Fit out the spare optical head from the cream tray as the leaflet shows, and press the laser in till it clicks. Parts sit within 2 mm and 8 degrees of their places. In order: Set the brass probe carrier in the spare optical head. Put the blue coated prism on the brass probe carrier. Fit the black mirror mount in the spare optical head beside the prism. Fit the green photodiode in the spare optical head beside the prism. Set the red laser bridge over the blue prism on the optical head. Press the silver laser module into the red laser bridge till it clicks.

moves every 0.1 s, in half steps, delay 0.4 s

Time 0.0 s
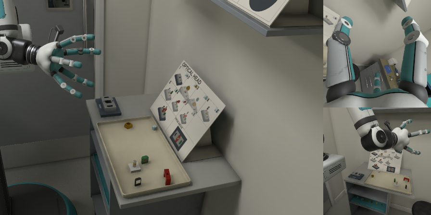C533 R454618485598507483482513402158t500410647i585472647m553573647r447573647l415472647e369527545

hold
B500495500
B500483500
B501469500
B501461500
B501461499
R500500500 B501469499
B500484500
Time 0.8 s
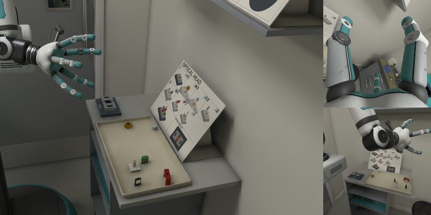C533 R456617480598507483482513402158t500410647i585472647m553573647r447573647l415472647e372527538

hold
hold
hold
hold
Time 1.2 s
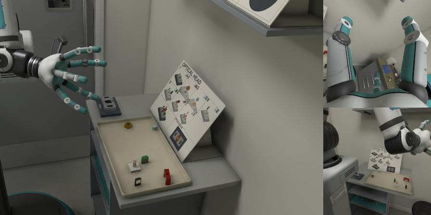C533 R462618464598508483482513403158t500410647i585472647m553573647r447573647l415472647e376527526

hold
hold
hold
hold
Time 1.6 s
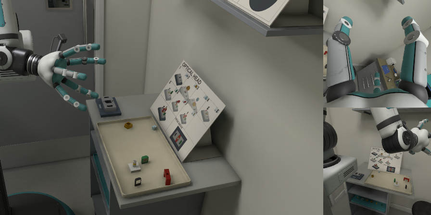C533 R461618467598507483482513402158t500410647i585472647m553573647r447573647l415472647e376527527

hold
Ri503499499l497499499
Ri511497495l489497495
Ri514496493l486496493
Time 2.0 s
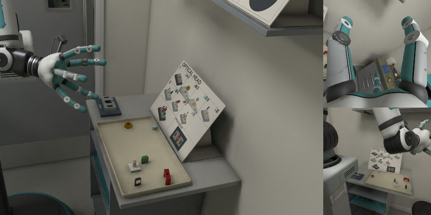C533 R461618466598507483482513403158t500410647i585472647m553573647r447573647l415472647e376527526

Ri522493486l478493486
hold
Ri514495489l486495489
Ri506498494l494498494
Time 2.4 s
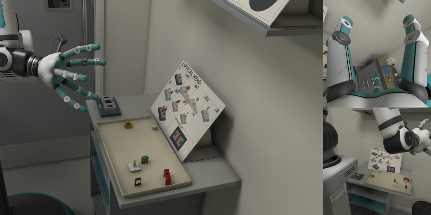C533 R461618466598507483482513403158t500410647i594470643m553573647r447573647l406470643e376527526

hold
Rt500501500
R504502508502498502500t500504500m498497500r502497500
R510504518504492504500t500507500m496494500r504494500
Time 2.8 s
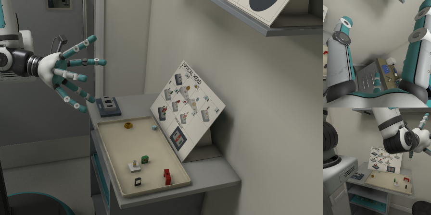C533 R461618467598507483482513403158t500410647i611464631m553573647r447573647l389464631e376527526

R519508538506486506500t500510500m494492500r506492500
R529514555508480510500t500511500m494491500r506491500
R534520571510474514500t500509500m494491500r506491500
R534522583512470516500t500506500m494491500r506491500
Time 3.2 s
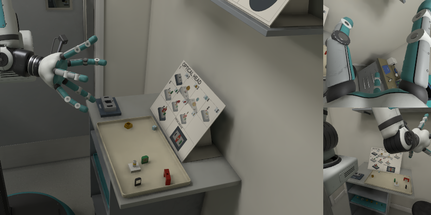C533 R462619469599509487486515402153t500415647i608465633m550568647r450568647l392465633e376527527

R530524589512468520500t500505500m493491500r507491500
R526526591510468522500t500505500m493491500r507491500
R518528592509468524500t500506500m493491500r507491500
R512530592509468526500t500507500m493491500r507491500
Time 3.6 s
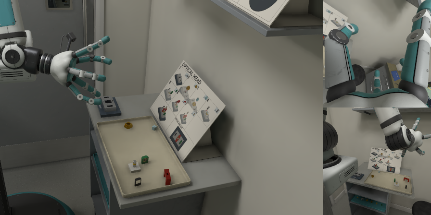C533 R469623484598518504500521402131t500426647i608465633m543559647r457559647l392465633e377527529

R506532592505468528500t500508500m493491500r507491500
R502532590503468528500t500508500m493491500r507491500
R496532588501470530500t500509500m493490500r507490500
R490534588497470532500t500509500m493490500r507490500
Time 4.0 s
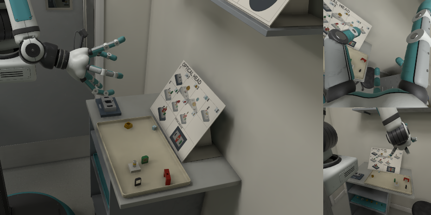C533 R473630504590534529519530406109t500433647i608465633m535549647r465549647l392465633e378526532

R482536584491468534500t500508500m493490500r507490500
R478536583487468534500t500509500m493490500r507490500
R476536579481470536500t500510500m497495500r503495500
R474536573473470535500t500511500m497496500r503496500
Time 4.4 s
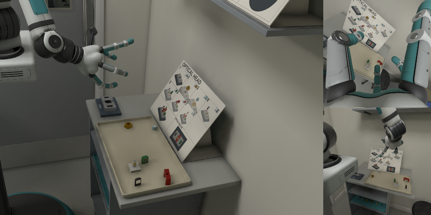C533 R472639527568555549533536413081t500444647i608465633m526536647r474536647l392465633e378526536

R477530567463468529500t500511500
R485524560455468523500t500506499m498498499r502498499
R501510556448472511500t500513496i503499497m492490496r508490496l497499497
R519492556448474497500t500502500i505498496m500499500r500500499l496498496
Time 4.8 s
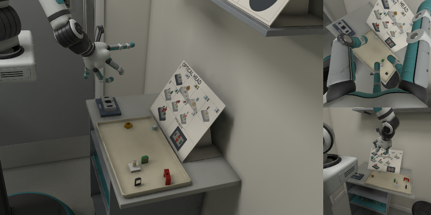C533 R466647542542575550542533416064t500455647i608465633m522530647r478530647l392465633e377525541

R531476561456476485500t500501500m500499500r500499500
R542466567465476477500t500499502i504499496m504505502r496504502l496499496
R540460567475478475500
R531462563485482474500i501500499l496499496
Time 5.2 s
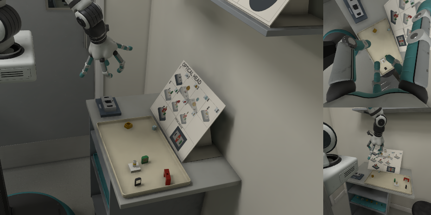C533 R467650555526593525559506419045t500467645i609465633m517524645r483524645l392465633e373525546

R523468551492486480500l496499496
R513478534496492486500r500501500l496499496
R506488516500496492500
R502496504
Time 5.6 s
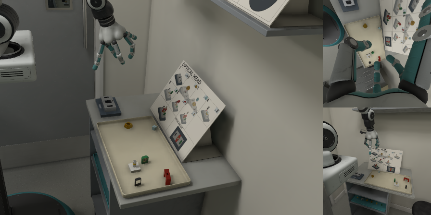C533 R475642570540591511569478431053t500465647i612464629m521528647r480527647l392465633e369525547

hold
hold
Rl494498494
hold
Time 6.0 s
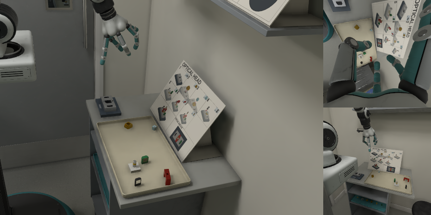C533 R478639575546588512570472435054t500465647i613464629m521528647r480528647l392465633e369525547

Rl496498496
R498498496l496498496
hold
R498498496
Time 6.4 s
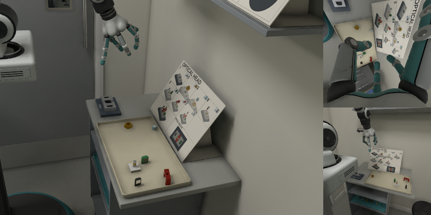C533 R478639575546588512570472434054t500465647i613464629m521528647r480528647l390465632e369525547

hold
Rl498500498
R500500498
R500504498
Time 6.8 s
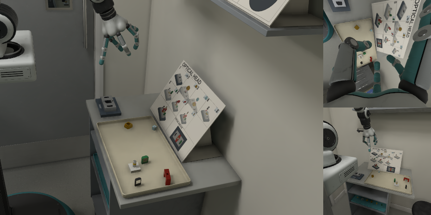C533 R477639575546588512570472434054t500465647i613464629m521528647r480528647l388463630e368525547

R500514498e500514500
R500524498l497499497e498528500
R498532498e496536500
R498538498e500538500
R500546498l498499498e506540502
